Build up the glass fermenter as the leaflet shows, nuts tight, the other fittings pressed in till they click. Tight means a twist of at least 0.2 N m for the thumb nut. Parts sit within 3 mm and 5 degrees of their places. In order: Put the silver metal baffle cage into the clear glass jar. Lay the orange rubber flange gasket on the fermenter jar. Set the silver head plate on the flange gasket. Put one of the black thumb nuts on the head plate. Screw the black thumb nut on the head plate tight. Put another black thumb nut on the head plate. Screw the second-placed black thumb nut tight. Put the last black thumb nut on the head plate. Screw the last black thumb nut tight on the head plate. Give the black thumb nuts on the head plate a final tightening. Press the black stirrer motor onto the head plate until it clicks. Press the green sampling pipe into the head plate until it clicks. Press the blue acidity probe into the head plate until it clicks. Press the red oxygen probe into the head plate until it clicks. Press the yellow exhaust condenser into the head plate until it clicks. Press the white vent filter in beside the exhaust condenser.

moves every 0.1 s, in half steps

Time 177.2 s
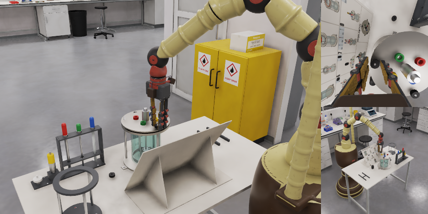C524 R498640532499600501424499565033e577513494

hold
hold
R504496499500502500467
R504498499500504500500
R504498499500508500500
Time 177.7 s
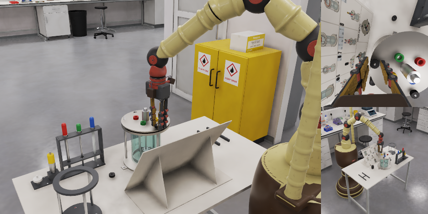C524 R498641532499600501424499565033e577513494

R502498500500514500500
R502496500500534502500
R504496499500558502500
R504496499500586500500
R504496499500608500500
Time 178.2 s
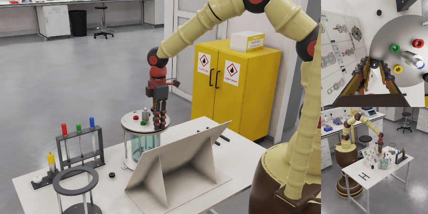C524 R498641532499600501466499594025e577513494

R504496499500618500500
R504496499500618500500
R504496499500618500500
R504496499500618500500
R502496500500618500500
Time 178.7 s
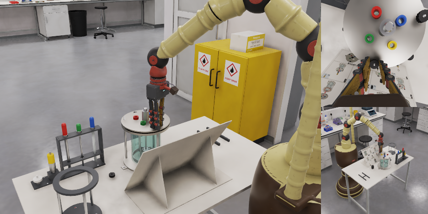C524 R498641532499600500567501574024e577513494

R504496501500620500500
R504496501500620500500
R504496501502614500500
R504496501502586500500
R504496501500558500500
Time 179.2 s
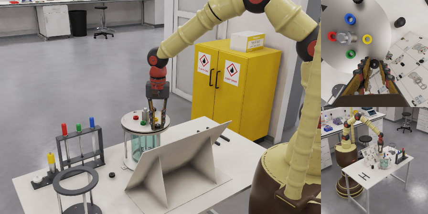C524 R498641532499600501599502490024e577513494

R504496501500542500500
R504496501500540500500
R504496499500500500500
hold
hold
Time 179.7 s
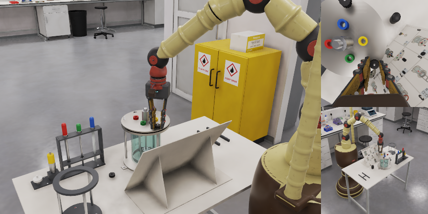C524 R498641532498600500598502478024e577513494

hold
hold
R504496499500498500512
hold
hold
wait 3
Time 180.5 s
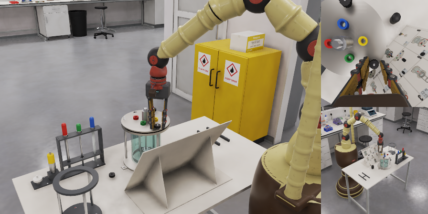C524 R498641532498600500598502479032e577513494

hold
hold
hold
R502490500500500500508
R500460498500498500500
R495426497500494502500
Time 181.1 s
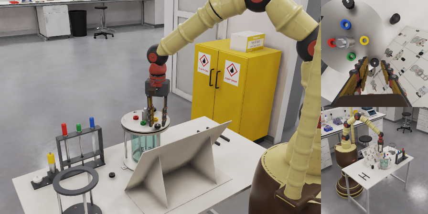C524 R497638532499600500598501480036e578512493

R481412493503478508500
R466420489508464511500
R457442486510454513500
R451462485512452514500
R451478485513452516500
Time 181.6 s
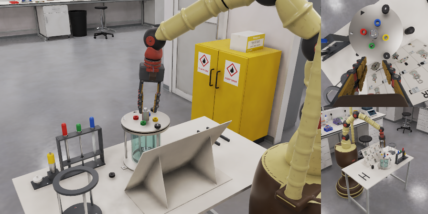C524 R487621529487599506598512517044e583507488

R455484487515452518500
R457490486515452518500
R455494485517452518500
R453498485519452515500
R453502485521452515500
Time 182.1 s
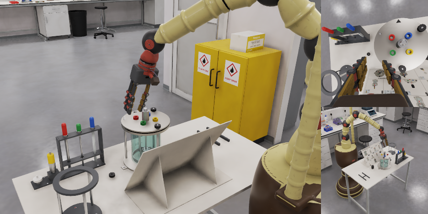C524 R474620525469594512579518559044e583507485

R453508485520452513500
R455514485520452509500
R453526485519450505500
R451540483520450501500
R453562483520452497500
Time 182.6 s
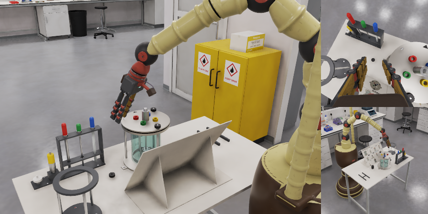C524 R460627521460591513544506590044e576512485

R455578483517454493500
R463594486510460484500
R474600490502468473500
R485604492496476464500
R491606493491482459500
